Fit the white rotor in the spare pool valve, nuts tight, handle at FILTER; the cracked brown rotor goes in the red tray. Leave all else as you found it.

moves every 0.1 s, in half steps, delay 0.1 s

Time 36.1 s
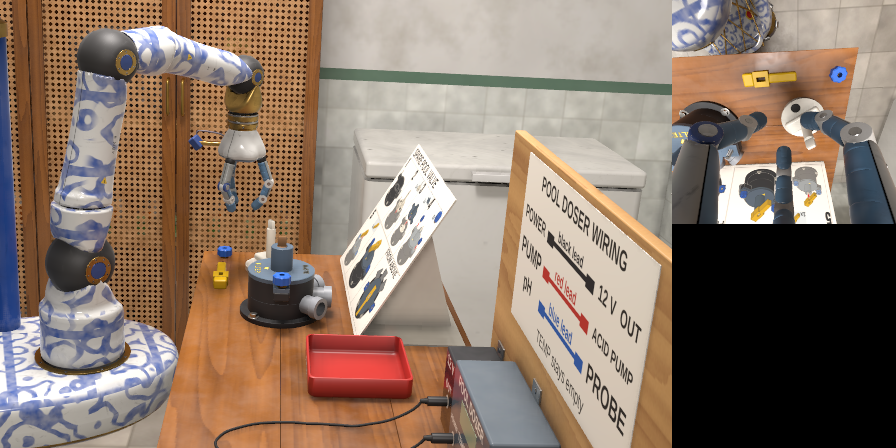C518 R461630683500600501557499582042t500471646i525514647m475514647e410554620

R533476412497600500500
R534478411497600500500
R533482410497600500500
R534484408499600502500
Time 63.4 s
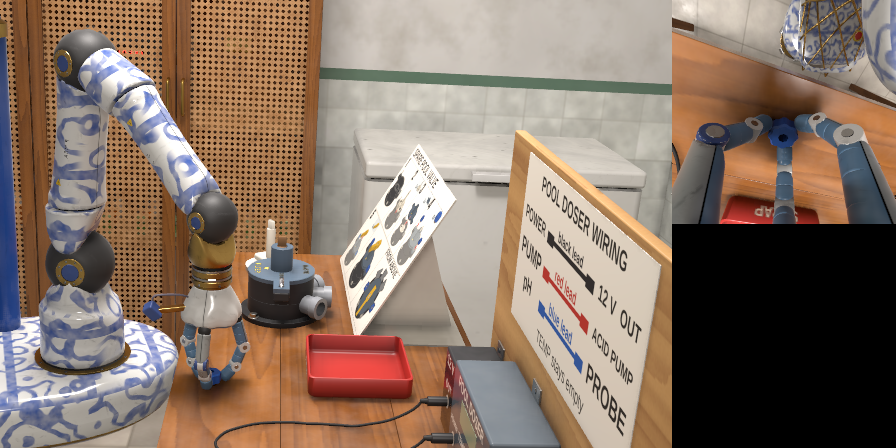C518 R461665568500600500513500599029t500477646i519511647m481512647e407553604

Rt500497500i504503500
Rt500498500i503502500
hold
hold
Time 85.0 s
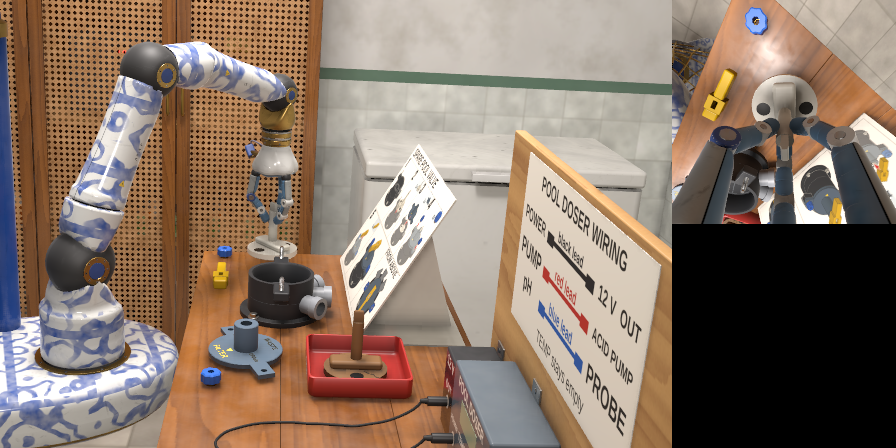C518 R476638695500600500598500519013t500486647i513508647m488508647e425560634

R508414441500464500500m512493494
R510424430499464502500
R512436418499464502500
R513448411498464499500
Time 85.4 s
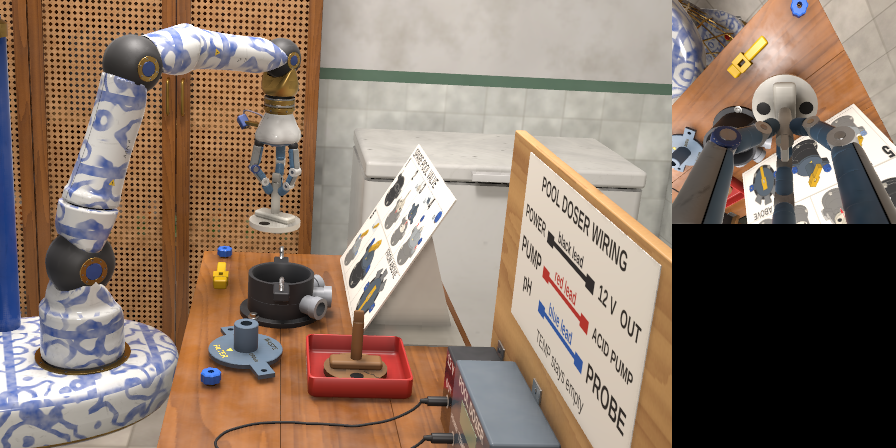C518 R478620682500600501590500544013t500486647i513508647m488508647e420557626

R512458403498464499500
R512468400499464502500
R515482397499464502500
R516498398499464502500
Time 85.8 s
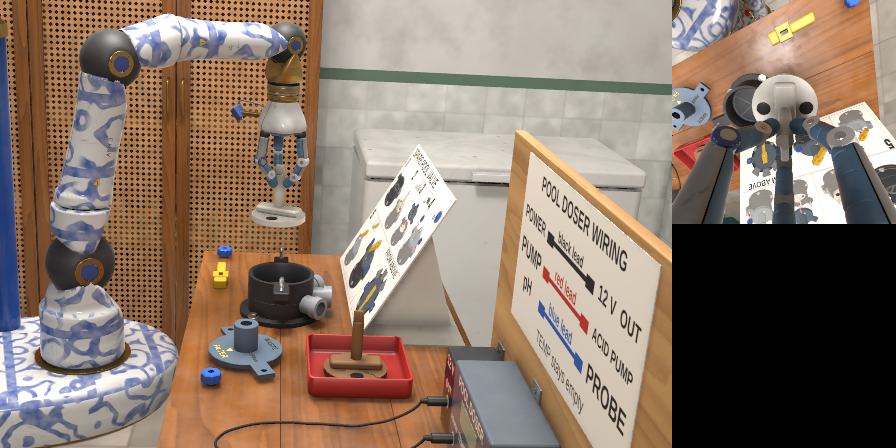C518 R481612661500600501574499567013t500486647i513508647m488508647e413554617

R514522404497464500500
R513546417498464499500
R507560448498468499500
R503562481498476499500
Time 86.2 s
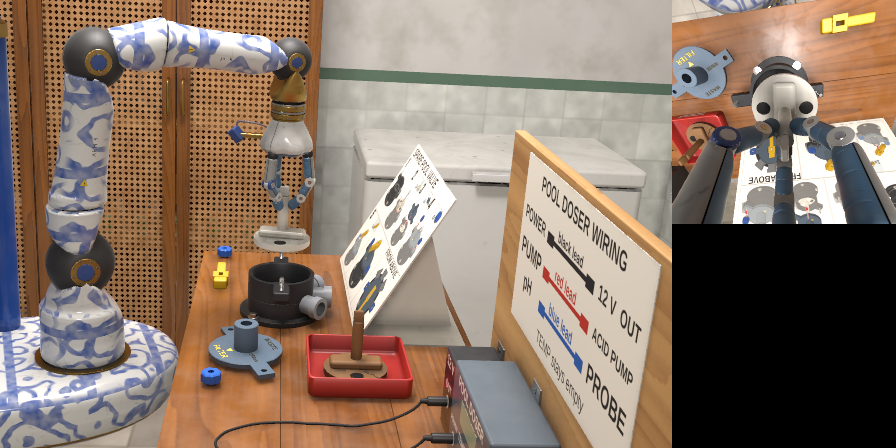C518 R484618642500600501553499585013t500486647i513508647m488508647e408553612

R501550496498486499500i488495494m512494494
R500530497
R500512500
hold
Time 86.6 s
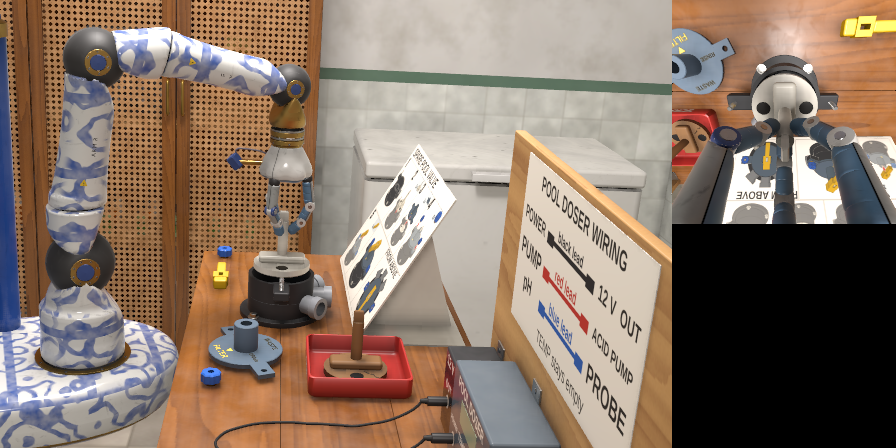C518 R484628640500600500545500589013t500487647i513508647m488508647e408553612

hold
hold
R498502499500502500500
R498508499
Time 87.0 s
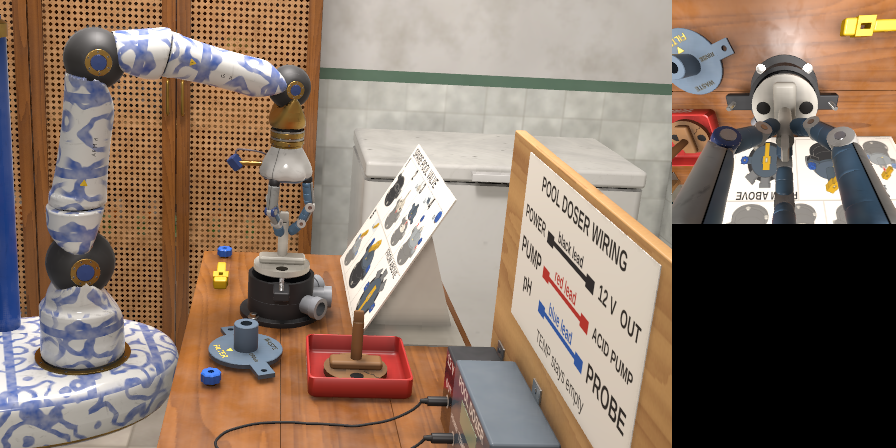C518 R484628641501600500545500589013t500487647i513508647m488508647e408553612

R500516500
R500520500
R500514500
Rm512495494
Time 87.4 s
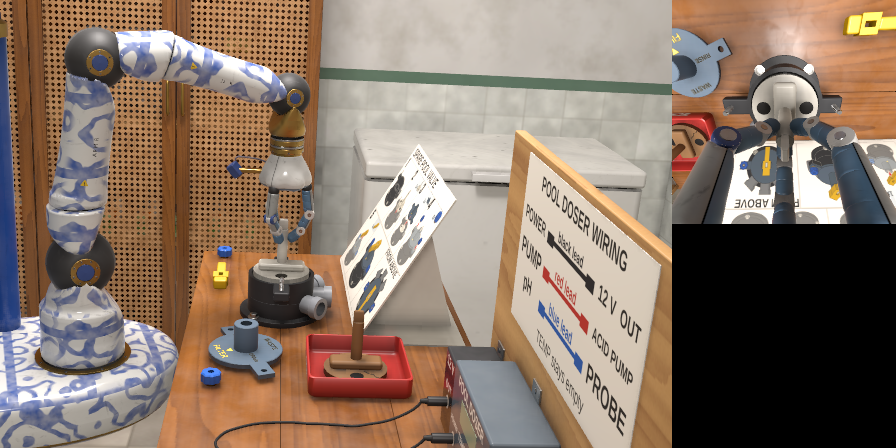C518 R484632641500600500546500589013t500487647i513508647m488508647e409553612

hold
hold
R500518500
R500534500
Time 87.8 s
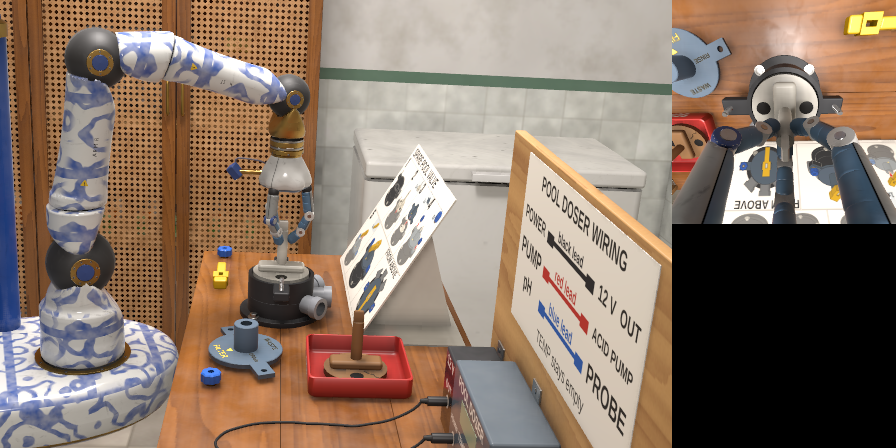C518 R484632641501600500546500589013t500487647i513509647m488508647e409553612

R500536500
R500528500t500507497i491496496m509496496
R500514500t500502499i497499499m503499499
Rt500499500i501500500m499500500
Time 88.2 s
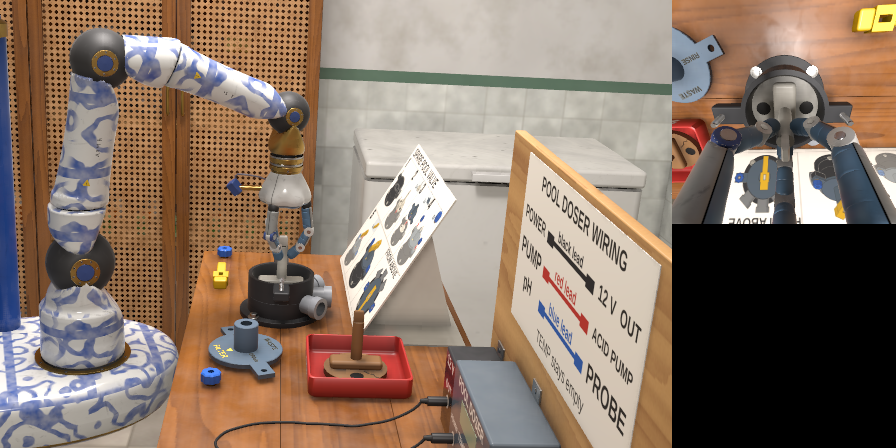C518 R484640641500600500546500589013t500487647i513509647m488508647e410554613

Rt500498500i501501500m499501500
Rt500498500i501501500m499501500
Rt500498500i502501500m498501500
Rt500494500i505503500m495503500
Rt500493499i506503499m494503499
Ri504501499m495502499
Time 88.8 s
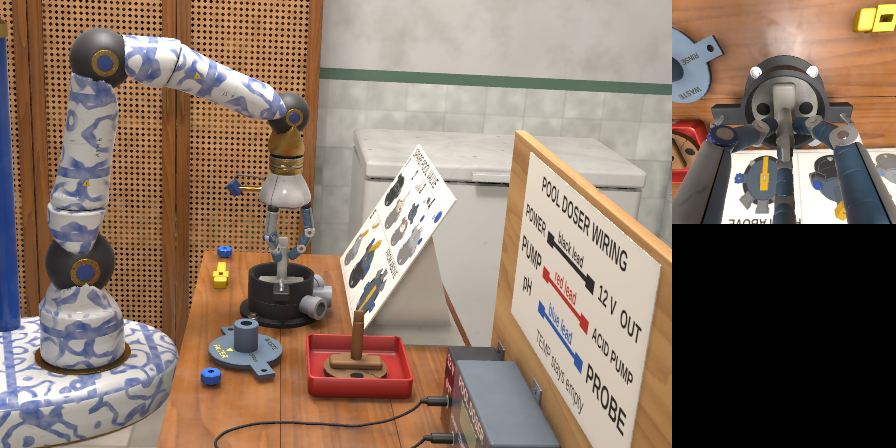C518 R484640641500600500546500589020t500483647i516510647m485510647e410554613

Rt500497500i502500500
Rm499500500
hold
hold
R500474500
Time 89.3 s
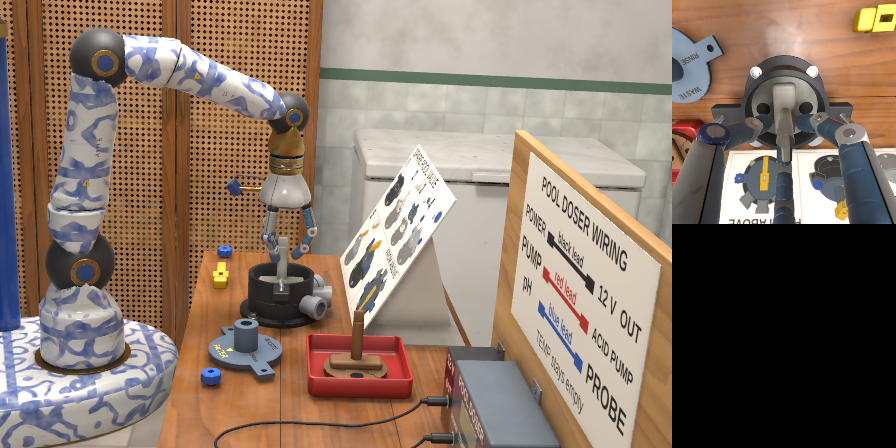C518 R484640641500600500546500589030t500477647i520512647m480512647e410554613

R500448500
R498436499
R500436494500498500500t500497500i502501500m498501500
R495442475500480503500t500492500i507504500m493504500
